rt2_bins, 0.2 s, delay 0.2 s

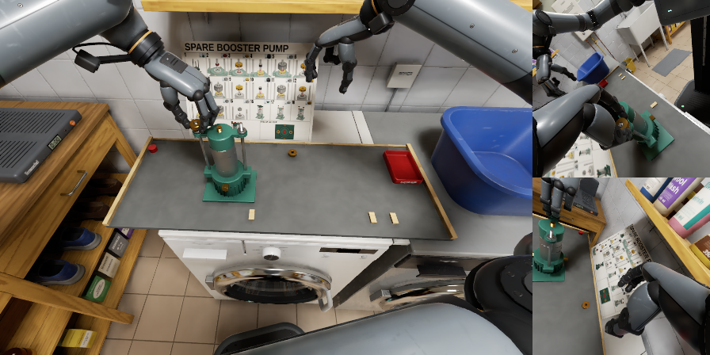R 582 -256 277, 0 -1 -100, 81 58 -1, 67, tips 16 5 124, 27 88 125, 6 89 125, -13 41 67. L 537 50 239, 0 0 -100, 38 93 0, 18, tips 18 -29 123, 25 -62 125, 6 -64 125, -13 -42 56. Base. Head -12 52. Camera 123 -16 546, 61 -13 -78, -21 -98 0

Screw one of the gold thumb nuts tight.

0 128 128 128 128 128 128 74 128 128 128 128 128 128 128 128 128 128 128 128 128 129 129 127 129 121 247 128 128 128 128 128 128 128 128 128 128 128 128 128 128 128 128 128
